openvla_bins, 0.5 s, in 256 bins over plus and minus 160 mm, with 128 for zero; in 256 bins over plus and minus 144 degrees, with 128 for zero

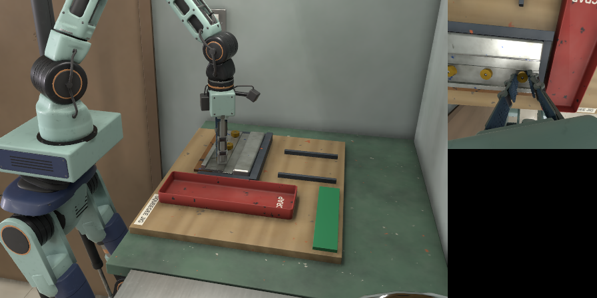R -6 12 1260, 1 90 44, 12 44 -89, 25. Base. Camera 644, 0 -90 -44

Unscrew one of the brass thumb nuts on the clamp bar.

128 128 128 128 124 126 27 128 128 128
